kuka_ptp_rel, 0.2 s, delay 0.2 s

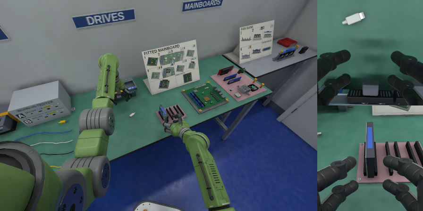R joints -20 -43 76 61 34 -43 74, 551 39 928, 70 50 -51, 59 -81 1, 34, tips 18 -25 147, 18 25 147, -18 25 147, -18 -25 146. L joints 16 30 49 25 48 -130 -24, 624 354 960, 1 -1 -100, -58 81 -1, 51, tips 19 34 146, 18 -33 147, -18 -35 147, -18 33 147. Torso joints 733. Base. Camera 111 17 1576, 63 13 -76, 20 -98 0

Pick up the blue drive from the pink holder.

R: PTP_REL {A1 0.06, A2 -0.04, A3 -0.02, A4 0.05, A5 0.10, A6 -0.01, A7 -0.09}
R: GRIP(33.8)
L: PTP_REL {A1 0.61, A2 -2.47, A3 4.46, A4 -1.63, A5 6.51, A6 -1.47, A7 0.69}
L: GRIP(82.0)
